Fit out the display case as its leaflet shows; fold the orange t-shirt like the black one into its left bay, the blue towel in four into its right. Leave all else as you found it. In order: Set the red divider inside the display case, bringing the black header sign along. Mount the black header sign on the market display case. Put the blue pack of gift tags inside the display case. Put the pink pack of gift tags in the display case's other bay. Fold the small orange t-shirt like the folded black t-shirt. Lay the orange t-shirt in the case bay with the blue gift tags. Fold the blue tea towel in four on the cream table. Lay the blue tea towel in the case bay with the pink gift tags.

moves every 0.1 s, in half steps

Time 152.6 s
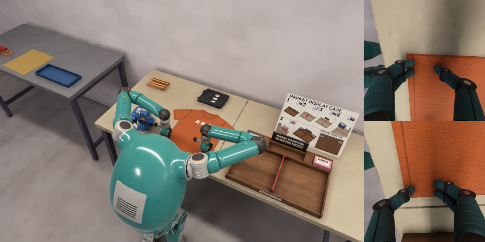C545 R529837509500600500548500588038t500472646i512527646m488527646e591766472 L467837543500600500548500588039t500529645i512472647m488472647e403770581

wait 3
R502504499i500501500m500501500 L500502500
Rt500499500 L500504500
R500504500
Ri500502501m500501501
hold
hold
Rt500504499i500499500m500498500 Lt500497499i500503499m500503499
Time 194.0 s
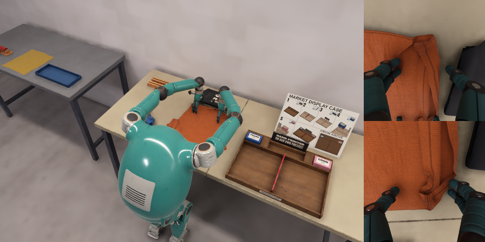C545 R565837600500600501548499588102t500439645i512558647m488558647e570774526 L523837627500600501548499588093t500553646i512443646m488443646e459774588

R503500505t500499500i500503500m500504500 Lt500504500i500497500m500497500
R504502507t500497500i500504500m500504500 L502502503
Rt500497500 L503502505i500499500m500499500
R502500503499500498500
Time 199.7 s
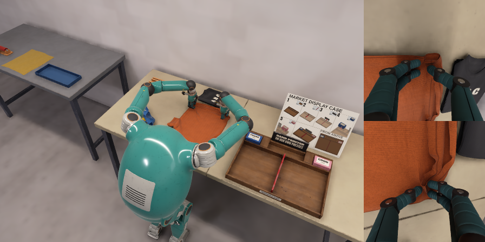C545 R571836599512597523546474585008t500488643i512514645m488513645e583772515 L515836631512597523547474585012t500514643i512485645m488485645e437772596

Rt500504499i500496499m500496499 Lt500497500i500503500m500503500
Li500503500m500503500
Rt500502500m500497500 Lt500497500
Rt500502500i500498500 Li500503500m500503500
Rt500502500i500498500m500498500 Lt500497500i500503500m500503500
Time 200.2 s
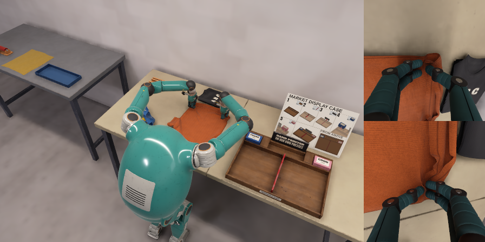C545 R571836599512597523546474585001t500492643i512510644m488509645e583772515 L515836631512596523546474585004t500510643i512489645m488489645e437772596

Ri500498500
Rt500502500i500498500m500498500 Lt500497499i500503499m500503499
Rt500502500i500498500 Li500503499m500503499
Rt500503500i500498500m500498500 Lt500498500
Rt500503499i500497500m500498499
Rm500497499 Lt500499500m500502500
Rt500503499i500497499 Lt500498500i500502500
Ri500497499
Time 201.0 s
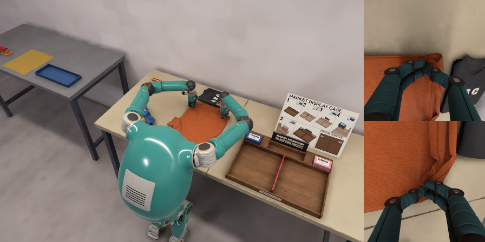C545 R571836599512597523546474585000t500494643i512508645m488505644e583772515 L515836631512596523546474585000t500505642i512494644m488493644e437772596

Lm500502500
Rm500498500 Lt500498500i500502500
Lm500502500
Rt500503499i500496499 Li500502500m500502500
R501498502 L501496502t500501500i500499500m500499500
R501496502 L501490502t500508501i500493501m500493501
R500492500 L500486500t500514503i500487502m500487502
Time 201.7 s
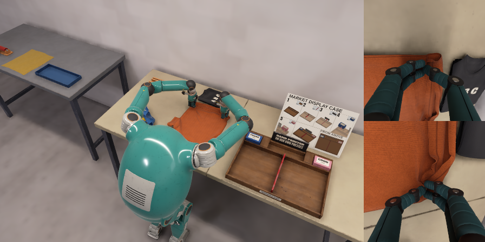C545 R571836599512597523546474585000t500495643i512508645m488504644e583772515 L515835632512596523546474585000t500505643i512494645m488494645e437772596

R502492499t500504499m500498500 L500486500t500514503i500487502m500487502
R503490501i500496499 L500488500
R504492502500502500500 L500490500497500499500t500505500m500496500
R504492502t500504498i500495498m500497499 L501492502
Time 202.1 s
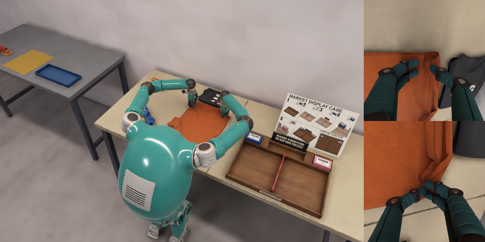C545 R571834599512597523547474585000t500495644i512508646m488504645e583771515 L515832631513597523546474585023t500520646i512480647m488480647e437770596

R503492501 L501494502
R503490501 L501494502t500509500i500491500m500491500
R504490502 L502494503t500511500i500489500m500489500
R504490502 L501496506
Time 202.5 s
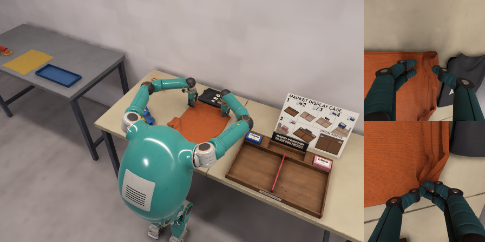C545 R572832600512597523547474585000t500495643i512507646m488503645e583770515 L515831632513597522546475585036t500527645i512474647m488474647e437770596

R505492504 L502498508
R506492503 L502498508
R505490504 L504498507m500499500
R505492504 L503498505
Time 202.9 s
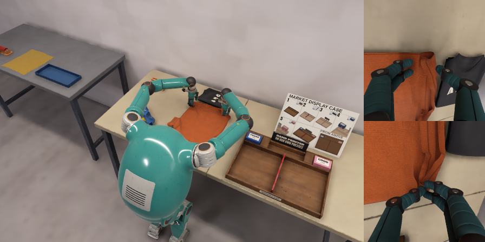C545 R573830600512597523547474585000t500495643i512507645m488503645e583769515 L515831634513597522546475585046t500532645i512469647m488469647e438770596

hold
hold
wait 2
R504492500501500497500
R512484500502500496500
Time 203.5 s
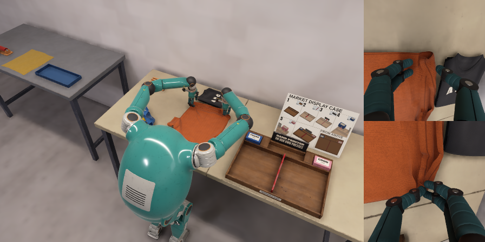C545 R574829601513597523547474585000t500495643i512507645m488503645e582769515 L516830634513597522546475585046t500532645i512469647m488469647e438770596

R515480503505500497500
R515482505505498497500
R513482506505498497500e504486495
R515484505505500497500
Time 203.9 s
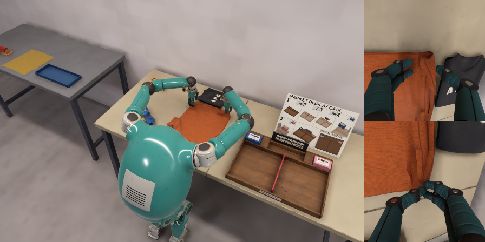C545 R577825602515595526545470584000t500495643i512507645m488503645e584766514 L516830634513597522546475585046t500532645i512469647m488469647e438770596

R515484505
R516486507503500498500
R515486510505500497500
R516488512507500496500
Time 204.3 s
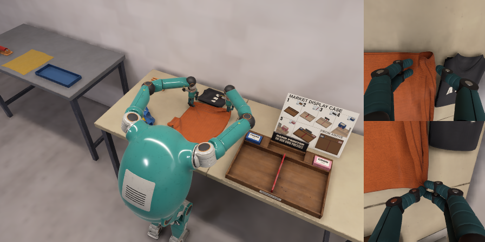C545 R580822603516594529545467583000t500495643i512507645m488503645e584765514 L516830634513597522546475585046t500532645i512469647m488469647e438770596

R517488513505500497500
R517490513505500497500
hold
hold
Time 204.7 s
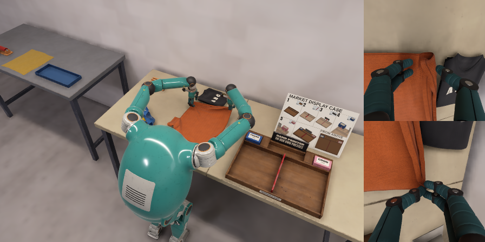C545 R583819606518593533544462581000t500495643i512507645m488503645e584765514 L516830634513597522546475585046t500532645i512469647m488469647e438770596

R500500500
hold
R500500500
Lt500498500i500503500m500503500
R500496500 L513496490503500498500m500502500
R501492502 L530492476509500495500i500502500
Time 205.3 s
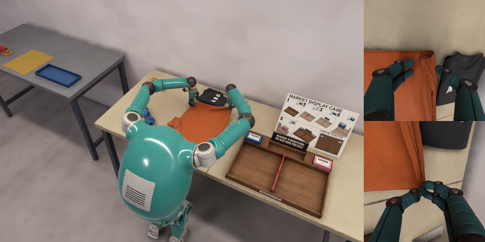C545 R583819606518593533544462581000t500495643i512507645m488503645e584765514 L517830633514596524546472584042t500531645i512471647m488471647e439770596

R501490502 L539492468513500495500t500498500i500502500m500502500
R500490500 L539494468513500495500i500501500m500501500
R500492500 L539496468510500494500
R500492500 L539498468510500494500
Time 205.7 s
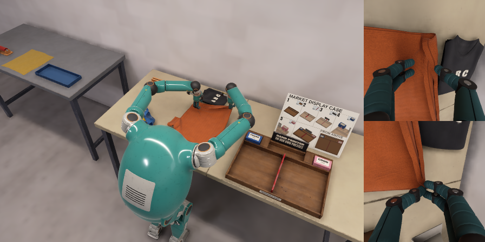C545 R583817606518593533544462581000t500495643i512507645m488503645e584764514 L525829627517593532545464582040t500529645i512472647m488472647e442769595

R500492500 L540502470510500494500
R500490500 L540502470510500494500
R498492501 L540504470509500495500
R498492501 L540506470509500495500e532498488
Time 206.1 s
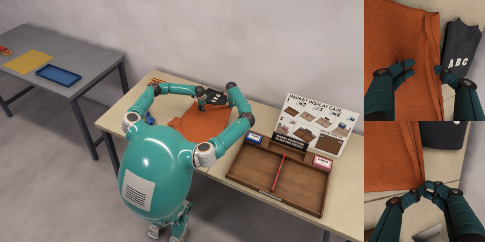C545 R583815606518593533544462581000t500495643i512507645m488503645e584763514 L534829621521590539543456579040t500529645i512472647m488472647e448770593

R500492500 L540510470509500495500
R500492500 L540510470509500495500
L526508481507500496500
R500498500 L509502492
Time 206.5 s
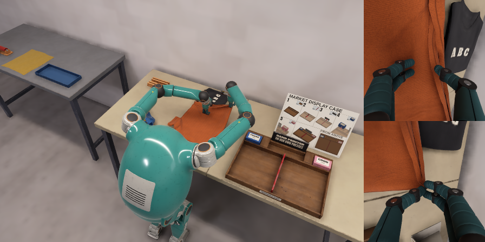C545 R583814606518593533544462581000t500495643i512507645m488503645e583762514 L542831615524586545542450576040t500529645i512472647m488472647e455771590

hold
L500500500
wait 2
L508500498
L520500495
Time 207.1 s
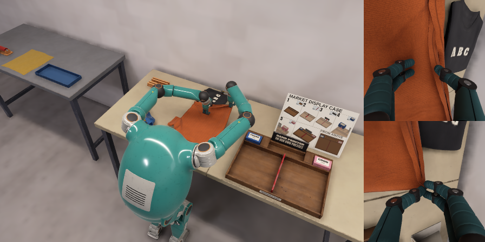C545 R583814606518593533544462581000t500495643i512507645m488503645e584762514 L543831615524586544542450576040t500529645i512472647m488472647e455771590

L529500495
L529500497
L526500501499500498500
L522500506
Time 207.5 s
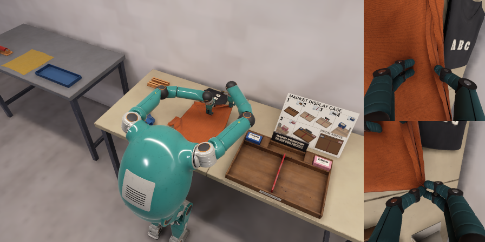C545 R583814606518593533544462581000t500495643i512507645m488503645e584762514 L549831614524587544541450576040t500529645i512472647m488472647e461771587

L517500509
L516500512
L514500517
L515500522
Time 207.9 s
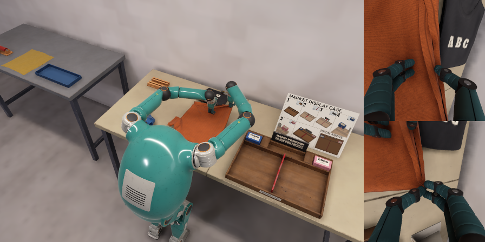C545 R583814606518593533544462581000t500495643i512507645m488503645e583762514 L552831617524587544541450576040t500529645i512472647m488472647e465772585

L514500524
L512500525500500500500
L509500520
L506498515
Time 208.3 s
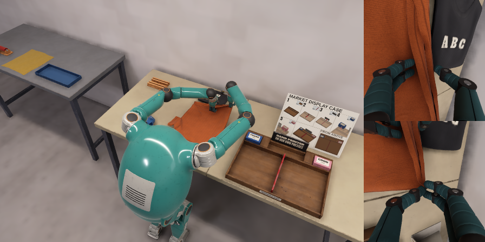C545 R583814606518593533544462581000t500495643i512507645m488503645e583762514 L555831622524587544541450576040t500529645i512472647m488472647e468773583

L498500513
L490502515
L479502516
L475502517
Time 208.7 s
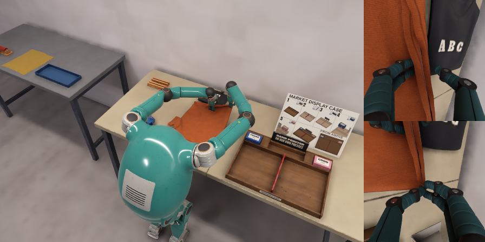C545 R583814606518593533544462581000t500495643i512507645m488503645e584762514 L554831625524587544541450576040t500529645i512472647m488472647e466773584

L478502515
hold
hold
hold
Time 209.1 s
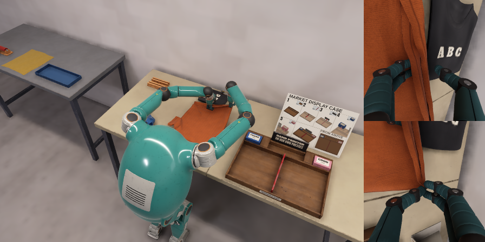C545 R583814606518593533544462581000t500495643i512507645m488503645e584762514 L550831627524587544541450576040t500529645i512472647m488472647e464773586

L498500501
L490500506
L480502514
L477502516
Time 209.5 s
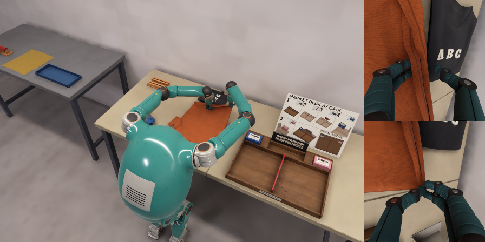C545 R583814606518593533544462581000t500495643i512507645m488503645e584762514 L548832628524587544541450576040t500529645i512472647m488472647e462773587

L475500517
L476500514
L474500515
L476500514
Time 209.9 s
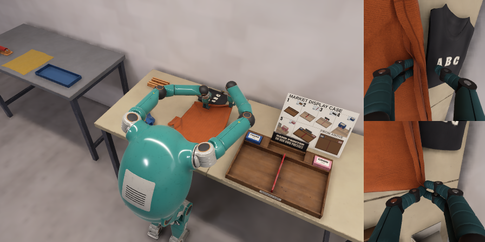C545 R583814606518593533544462581000t500495643i512507645m488503645e584762514 L543832632524587544541450576040t500529645i512472647m488472647e456773590

L476500514499500503500
L476502514
L474500515500500500500
L473500513
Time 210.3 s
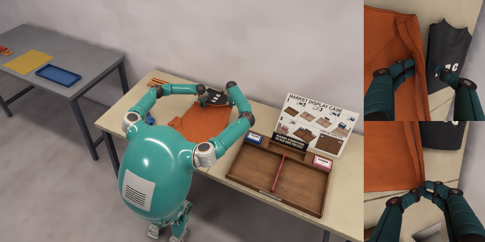C545 R583814606518593533544462581000t500495643i512507645m488503645e584762514 L537832635524587544542450576040t500529645i512472647m488472647e451773592

L475500512
L475500512
L476500514
L474500515
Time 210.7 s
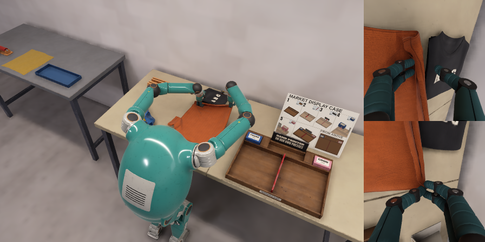C545 R583814606518593533544462581000t500495643i512507645m488503645e584762514 L532832637524587544542450576040t500529645i512472647m488472647e446772594

L475500512
L475500512
L476500511
L484500509
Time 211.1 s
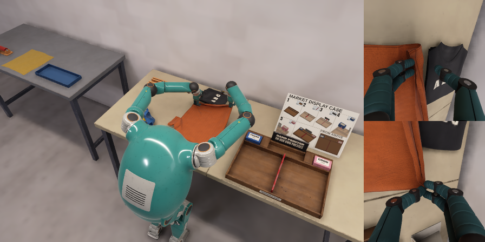C545 R583814606518593533544462581000t500495643i512507645m488503645e584762514 L527832640524587544542450576040t500529645i512472647m488472647e441772595

hold
hold
hold
hold
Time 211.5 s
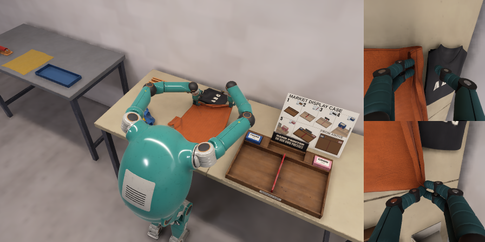C545 R583814606518593533544462581000t500495643i512507645m488503645e584762514 L525832640524587544542450576040t500529645i512472647m488472647e440772595

hold
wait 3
R504510507504500500500 L498500501
R507520512508500498500 L498500504
R510526513507500496500 L498500504
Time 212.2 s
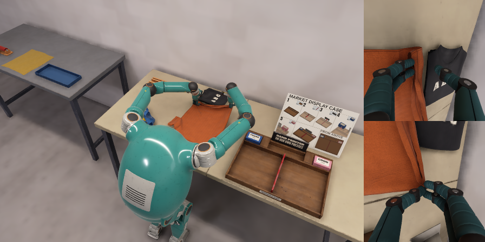C545 R584816608519591536544460580000t500495643i512507645m488503645e584764514 L525832641524587544542450576040t500529645i512472647m488472647e440772595

R510526513509500495500 L498500504
R509526511509500495500 L495500503
R509526511509500495500 L496500505
R506528510509500495500e502510499 L498500504
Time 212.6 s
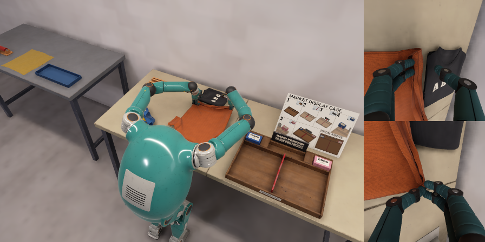C545 R586821610522588541542453578000t500495643i512507645m488503645e584767514 L524831641524587544542450576040t500529645i512472647m488472647e439772596

R506528510509500495500 L498500504
R508526509507500496500 L495500503
R507528508507500496500 L495502503
R507528508507500496500 L498500504
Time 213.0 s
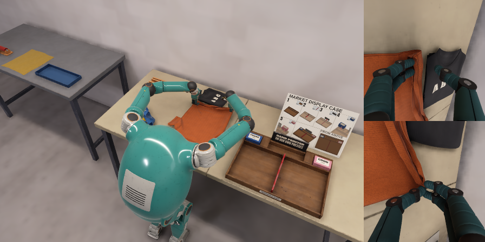C545 R588828613525585546541447574000t500495643i512507645m488503645e584770513 L523832642524587544542450576040t500529645i512472647m488472647e439772596

R507528508505500497500 L496500505
R505528509506500499500 L495500503
R503526505507500496500 L495500503
R502516503
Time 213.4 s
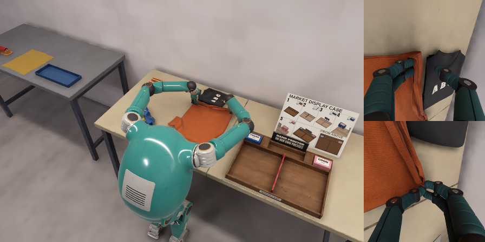C545 R589834614528582550540443572000t500495643i512507645m488503645e584774513 L522832643524587544542450576040t500529645i512472647m488472647e438772596

hold
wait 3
R503498501t500503499i500496499m500499500
R504496502t500496500i500502500m500505500
R502494503t500487502i500510501m500513502
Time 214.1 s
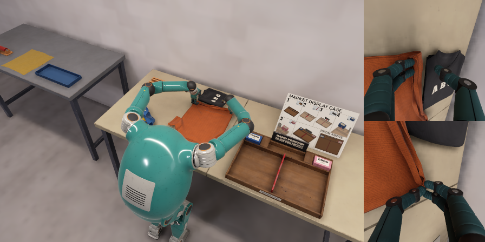C545 R589834615528582550540443572000t500495644i512507646m488504645e584774513 L522831643524587544542450576040t500529645i512472647m488472647e438772596

R500496504t500483502i500514501m500517502
R502496503
R502496503
R502494503m500503500
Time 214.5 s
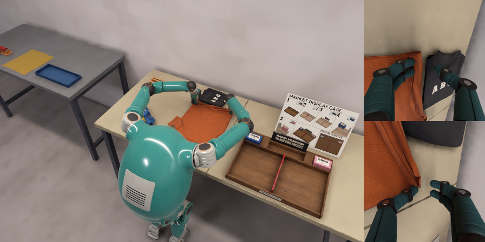C545 R589833616528582550540443572025t500478646i512520647m488520647e584774514 L522831643524587544542450576040t500529645i512472647m488472647e438772596

R503494505
R503496505500498500500
R502496503
hold
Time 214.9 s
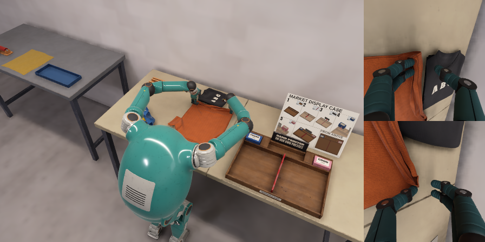C545 R590832617527582550539443572026t500478646i512521647m488521647e583774514 L522831643524587544542450576040t500529645i512472647m488472647e438772596

hold
hold
R495472487497502502500
R488448475493502504500t500505500i500496500m500495500
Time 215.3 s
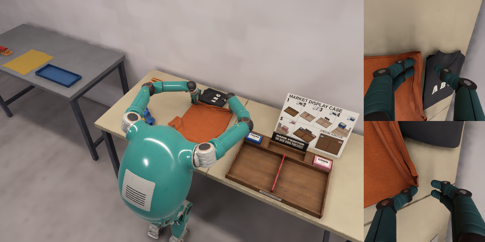C545 R589830615527583549540444573026t500478646i512521647m488521647e584773514 L522832643524587544542450576040t500529645i512472647m488472647e438772596

R479450468491502505500i500495500m500494500e513460486
R472472463488500507500t500505500i500495500m500494500
R462480462486500508500t500505500i500495500m500494500
R454484460486500508500t500505500i500495500m500494500
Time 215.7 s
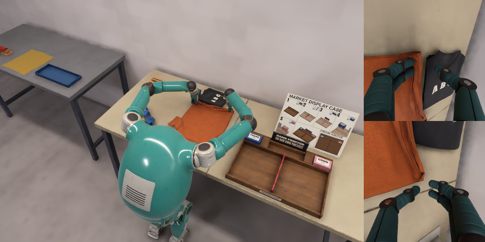C545 R583822607523588542542452577015t500483646i512516647m488515647e586766511 L522832643524587544542450576040t500529645i512472647m488472647e438772596

R441488458486500508500t500505500i500495500m500494500
R435490455486500508500t500505500i500495500m500494500 L500500500
R426494452486500508500t500505500i500495500m500494500e501486497
R425496453488500507500t500505500i500495500m500494500e496484505
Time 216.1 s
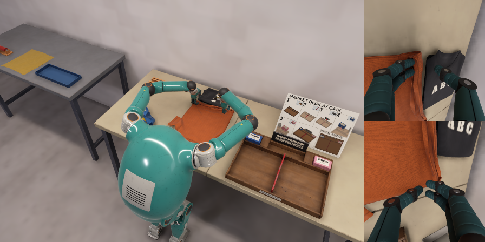C545 R572820599519592535544460580004t500489646i512511647m488509647e587763510 L522832643524587544542450576040t500529645i512472647m488472647e438772596

R451498471491500505500t500505500i500494500m500496499
R484500488t500502499i500498499
Rt500505498i500496498m500496498
Rt500508496i500494497m500494497
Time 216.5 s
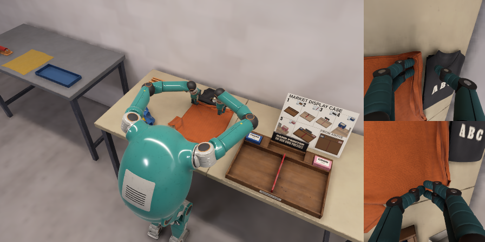C545 R563819593516594530545466582000t500494645i512506646m488504646e587762510 L522832643524587544542450576040t500529645i512472647m488472647e438772596

Rt500508496i500494498m500493497
R496500498t500504499i500497500m500496499
R470500480493500504500t500501500i500500501m500498500
R441500458484500509500i500500499
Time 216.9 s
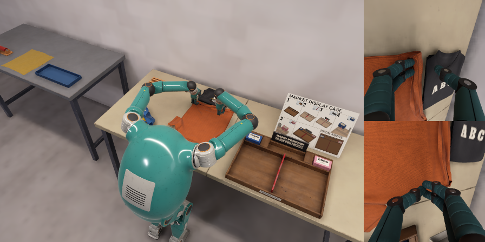C545 R562819592516594530546466582000t500495645i512504646m488503646e587762510 L522832643524587544542450576040t500529645i512472647m488472647e438772596

R428502447481500511500i500499499
R427504445480500509500m500498499
R430506446480500509500t500502499e489496513
R433506448479500512500e487496514
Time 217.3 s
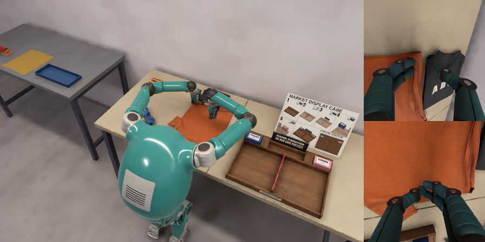C545 R547820580509598516547481586000t500495645i512505646m488503647e585761512 L522832643524587544542450576040t500529645i512472647m488472647e438772596

R436506449479500512500e489502513
R436508449479500512500e489506513
R435514447481500511500
R435518447481500511500
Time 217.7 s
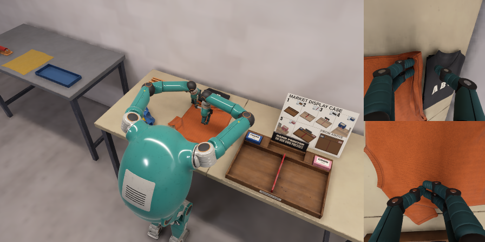C545 R533822569501600501548499588000t500495645i512505646m488503647e583762515 L522832643524587544542450576040t500529645i512472647m488472647e438772596

R433526444481500511500
R433532444481500511500
R444534451481502511500
R457534465481502511500
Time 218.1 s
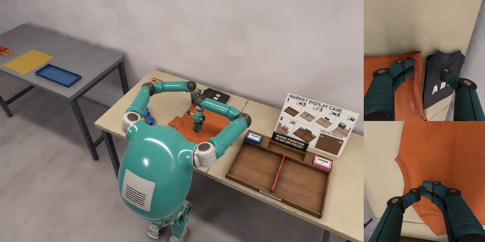C545 R517829555492599485548517586000t500495645i512505646m488503647e580768518 L522832643524587544542450576040t500529645i512472647m488472647e438772596

R475530480486500508500
R491526492493500504500
R499522498
R500520500e500504500
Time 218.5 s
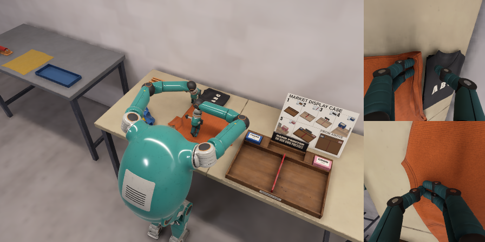C545 R514834552489597479547524585000t500495645i512505646m488503647e579773519 L522832643524587544542450576040t500529645i512472647m488472647e438772596

R500516500
R501514502
hold
R500504500t500505498i500497499m500494498
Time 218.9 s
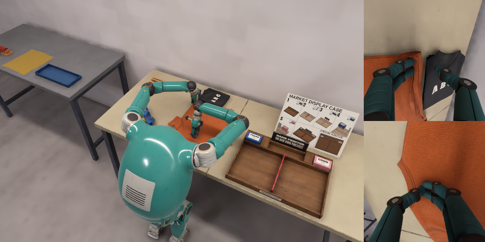C545 R514837552489597479547524585000t500495645i512504646m488503646e578774519 L522832643524587544542450576040t500529645i512472647m488472647e438772596

Rt500508496i500495498m500493497
Rm500493497
hold
Rt500507497
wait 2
R500504500
R497506495
R493504488
